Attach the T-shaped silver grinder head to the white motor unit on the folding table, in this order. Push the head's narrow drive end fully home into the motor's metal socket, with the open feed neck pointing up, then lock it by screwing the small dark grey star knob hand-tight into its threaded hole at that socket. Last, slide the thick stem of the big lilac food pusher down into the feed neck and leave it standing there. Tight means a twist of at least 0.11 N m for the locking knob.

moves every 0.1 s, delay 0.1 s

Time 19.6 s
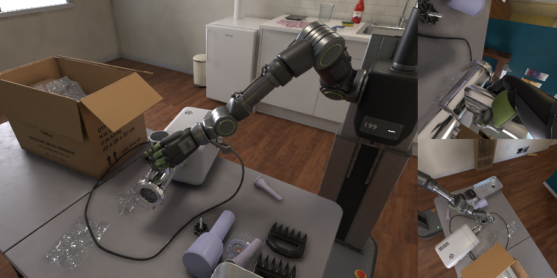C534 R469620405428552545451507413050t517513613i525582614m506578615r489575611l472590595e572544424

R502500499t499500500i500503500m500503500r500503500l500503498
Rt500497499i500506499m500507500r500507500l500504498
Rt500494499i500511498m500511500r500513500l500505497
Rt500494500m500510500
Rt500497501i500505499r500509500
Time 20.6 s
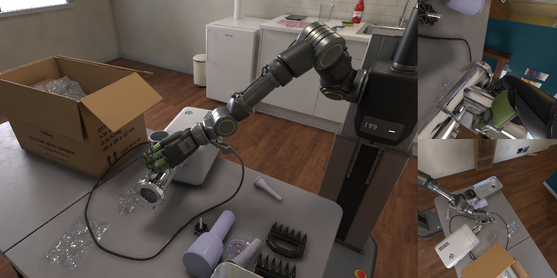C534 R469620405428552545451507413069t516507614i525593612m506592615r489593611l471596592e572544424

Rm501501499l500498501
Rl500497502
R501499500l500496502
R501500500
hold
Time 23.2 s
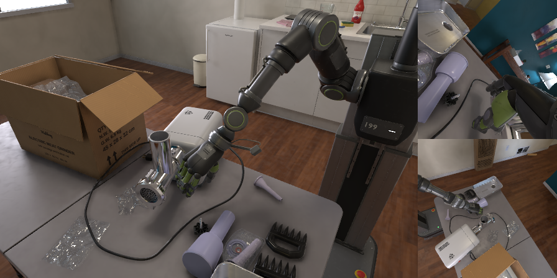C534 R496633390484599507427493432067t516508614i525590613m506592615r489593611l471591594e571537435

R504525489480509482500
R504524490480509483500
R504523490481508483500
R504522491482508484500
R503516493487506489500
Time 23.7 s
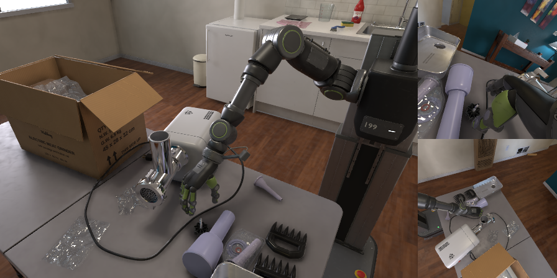C534 R499645384514596474416498446067t516508614i525590613m506592615r489593611l471591594e556549449

R502509496492504494500
R502504498496502497500
hold
hold
hold
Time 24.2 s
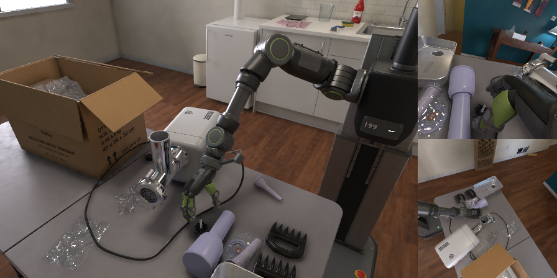C534 R499649382521591463413500451067t516508614i525590613m506592615r489593611l471591594e551557455

Ri500502500m500499500
Rt500498500i498505499m500488498r499494500l500499501
Rt500494500i495507498m499468485r498474494l500487503
Rt500491500i495508497m500462469r499455474l502462496
Rt500492500i495506498m500472463r500462457l503454475
Ri496504498m501488472r501481462l503468462
Rm501497488l500490469
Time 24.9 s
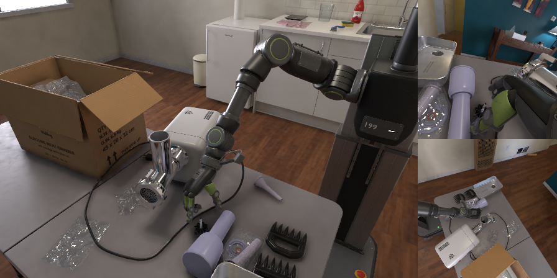C534 R499649382521591464413500451059t516500614i520597610m506553586r487549588l474553591e551557455

Rm500499495r500501491l500501485
Rm500500497l500501494
Rt500506500i500496502l500501497
R499500499t500511500i500490503
R497503499t500511500
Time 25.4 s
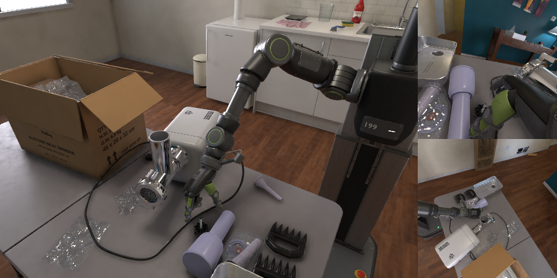C534 R499649382521591464413500451059t516499614i517600609m506550571r488546564l474544558e551557455

R496505498t500509499i500490502
R495506498t500508500i500495501
R495505497499500501500t500502500i499496501e498507494
R495505498t500503500e498507495
R496505498t500501500i500497501e498507496
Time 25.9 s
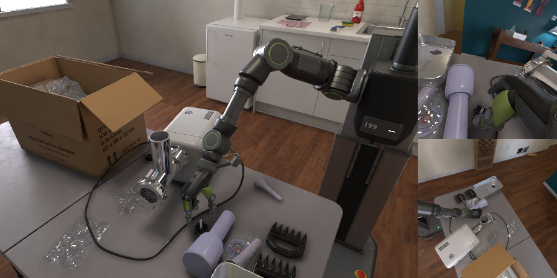C534 R497652381521591463413500451039t516513614i517587612m506550571r488546564l474544558e550560452

R497505499i500499500e497508498
R499507500t500498500i500498500e497508501
R501508501t500509499i500489501m500500499r500500499l500500499e497508504
R503508501t500501500i500502500m500501500r501500500l501500500e497508506
R504509502t500510499i500495501m500500499r500500499
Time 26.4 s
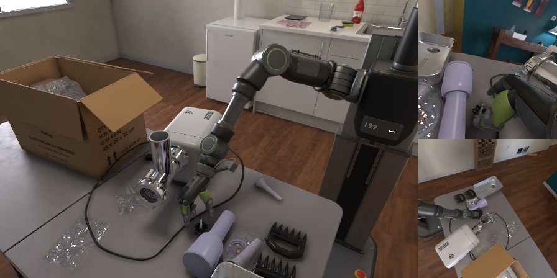C534 R495655380521591463413499451035t516515614i517581613m506550571r488546564l474544558e549563451

R504508502t500498500i500505500m500500501r500500501l500500501
R504508501
R504509501
R503509501i499502500
R503509501r500500499
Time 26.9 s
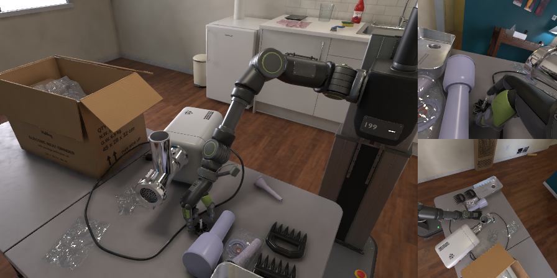C534 R497660381520591463413499451034t516517613i517583613m506550571r488546564l474544558e547568454

R502508501t500499500
R501506501
R501503501
hold
hold
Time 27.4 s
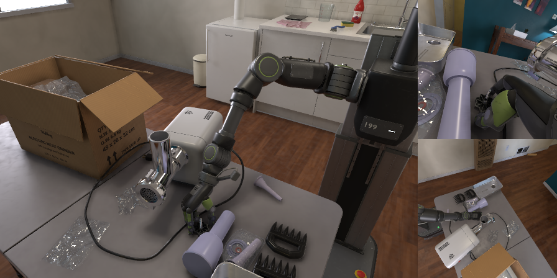C534 R497664382520591463413499451035t516516613i517583613m506550571r488546563l474544558e546571456

Rt500503500i500497500
Rt500508500i501491500
Rt500512500i501489500
Rt500511500i501494500
Rt501509498i501492499m500500499l500500499
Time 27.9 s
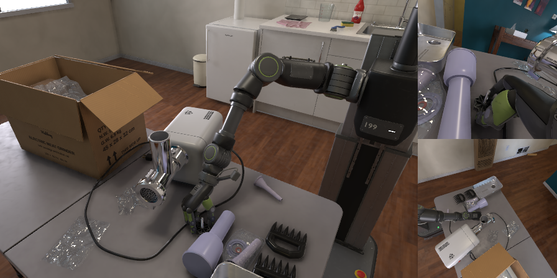C534 R497664382521591463413499451027t516519614i518575613m506550571r488546563l474544558e546572456

Rt503526492i504476495m500500497r500500498l500500498
Rt505541482i507461487
Rt506547478i507460484m500500497r500500498l501500498
Rt506543481i506464486m500500497r500500498l501500498
Rt506539485i506469490r500500498
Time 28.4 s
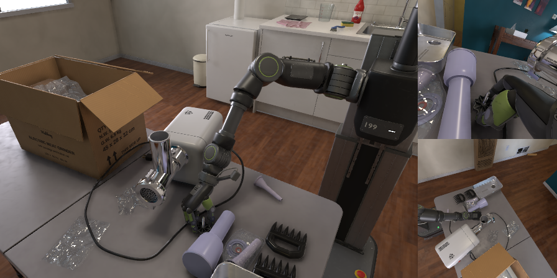C534 R497664382521591463413499451025t515519614i518570613m506550568r488546561l474544556e546571456

Rt506535487i505470491m500500497r500500498l500500498
Rt506533489i505471492r500500498l500500498
Rt505531490i504473493m500500498r500500498
Rt505530490i504474493m500500498r500500498l500500498
R501497499t505529491i504475494m500500498r500500498
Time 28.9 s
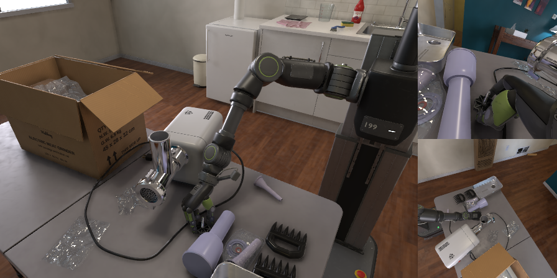C534 R497664382521591463413500451025t516520613i518572613m506550564r488546558l475544553e546571456

R501491499m500500498r500500498e500492499
R501482499t505535486i505468490m500500498r500501498l500501499e500483499
R501474500t505538485i506465489e500476500
R501469501t505539484i505464488e501471499
R501473501t507540483i504462486r500501499e501474499
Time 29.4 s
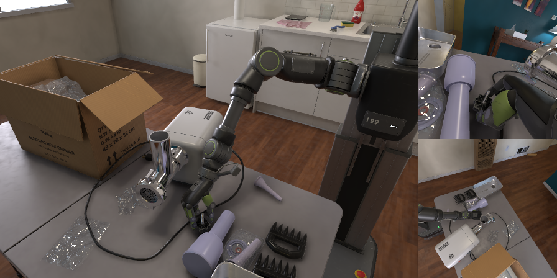C534 R497658381520591463413499451024t516521613i520573614m506550562r488547556l474545551e546565456

R501476500i506463487e500477499
R501478500t508538484i506464488e500479499
R501479500t508537485i506465489e500480499
R502481500t507536486i506467490e500482500
R502485500t505535487i506468491e499486500
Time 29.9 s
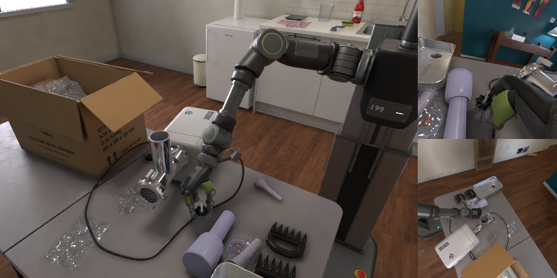C534 R497646382520591463413499451024t517521613i518573613m506550561r488548555l474545551e547553456

R501491500t504533488i505470491e498492501
Ri505470492e499497499
Rt504532489i505471492
hold
hold
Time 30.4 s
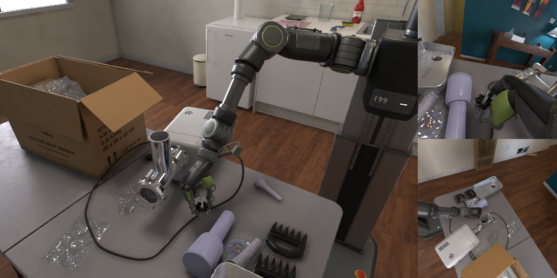C534 R497643382521591463413500451025t518521613i521573614m506550561r488548555l474545551e546550456

hold
Rt507532489i497470491
R501499500e499503502
Rt509532488e499504505
Rt506533488i505471492
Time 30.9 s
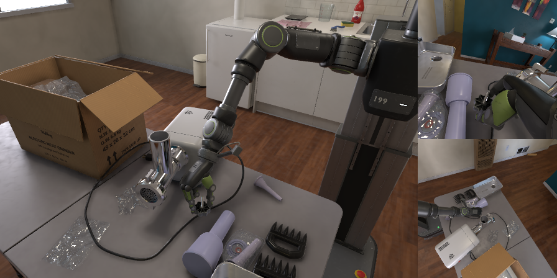C534 R497642381521591463413499450025t518520613i518572613m506550561r488548555l474545551e546550456

hold
Rt502535487i505469491e500502503
Rt502536486i506468490
hold
hold
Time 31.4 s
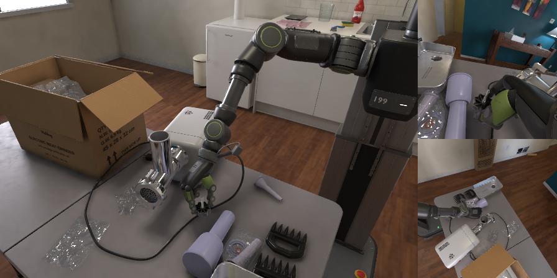C534 R497642382520591463413499451025t520521613i519572613m506550561r488548555l474545551e546551458

Re499503503
Rt502537485i506467489
hold
Rt502538485i506466489e499503503
Rt504541482i507462486
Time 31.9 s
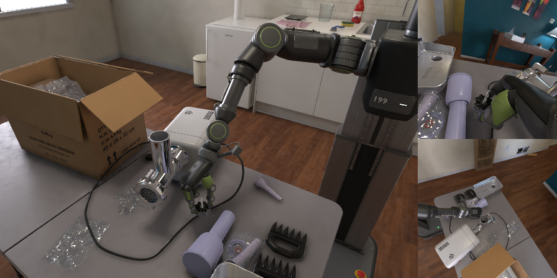C534 R497642382521591463413499451025t519521613i518573613m506550561r488548555l474545551e546551458

Rt506543480i508460485e500502505
Rt506543480
R502498500t506542481i508461485e500501504
R503494503504500501500t506540482i508461486e502487492
R504487508509501503500t505539483i507462487e507467479
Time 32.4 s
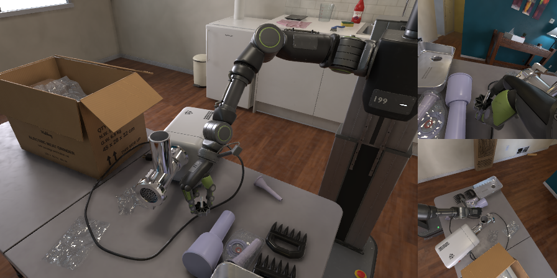C534 R497642382521591463413500451024t517522613i518573613m506550561r488548555l474545551e546552459

R504476514517502506500e518445461
R503469522523503508500t505538485i506464488e531439450
R501463527527504510500t505537485i506465488e541444447
R501461531529505511500t505536486i506466489e547455450
R500461533532505511500t505535486e548468455
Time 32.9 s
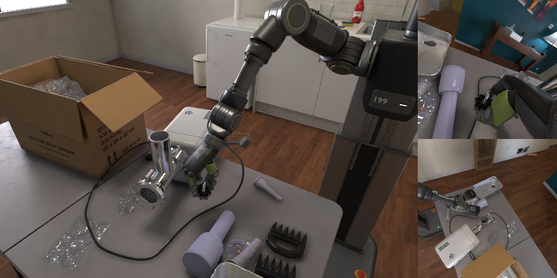C534 R498632390510599490411505454024t517521613i519573613m506550561r488548555l474545551e557529441

R499464536534505511500
R496469539535504512500t505537485i506465489
R493475543536504512500
R491480544536505512500
R489483542534505511500e516521470
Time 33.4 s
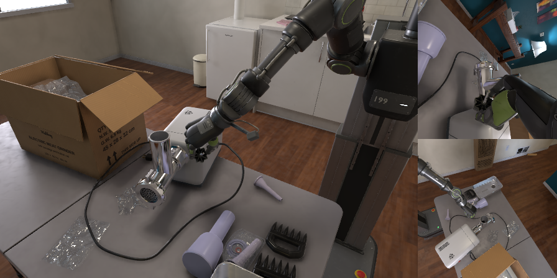C534 R496616408493592539407508464024t517521613i518573613m506550561r488548555l474545551e578520421

R487486541534505512500t506536486i506466489e509529472
R485491540535505512500
R481496540536504512500t506535487i506467490
R477500538536504512500
R477504534533504511500t504536485i506466489
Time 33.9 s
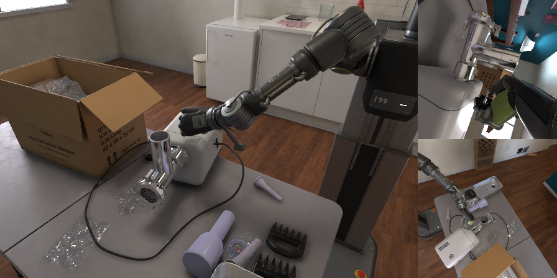C534 R487608432483547587403505478024t518521613i518573613m506550561r488548555l474545551e581536407

R480506529529504510500
R487507521521502508500
R495509512512501504500
R500509506505500502500t504537485i506465488
R501509501
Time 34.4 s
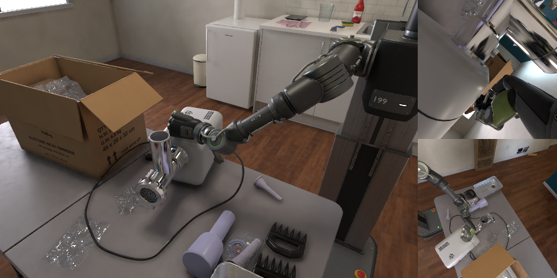C534 R478611445484505599401499484024t518521613i518573613m506550561r488548555l474545551e574560406

R501507501
R501505501t506539484i506463487
R501502501t507541482i507460485
Rt507542481
hold
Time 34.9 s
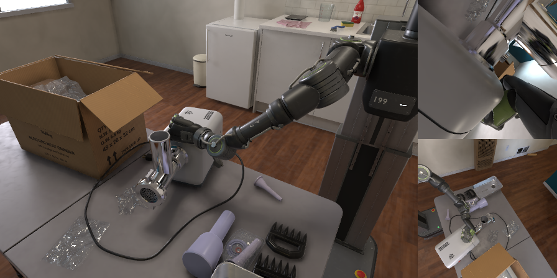C534 R478614445484503599401498484024t517521613i518573613m506550561r488548555l474545551e573563406

Rt506541482
Ri507461486
Rt504531490i505470492
Rt501511498i501489499
Rt500499500i500501500
Rt500499500i499501500
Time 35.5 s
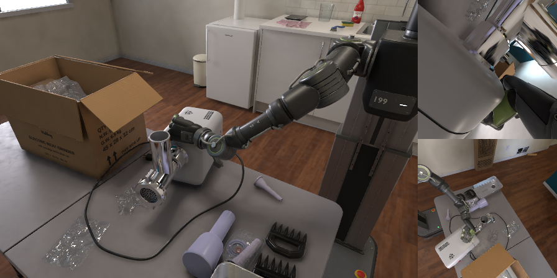C534 R478614445484504599401498484026t517520613i518573613m506550561r488548555l474545551e573563406

Rt500499500i499502500
Rt500499500i499503500
Rt500497500i499506500m500500501r500500501l500500501
Rt500493500i499511499m500500502
Rt499494500m500500506r500499505l500499504
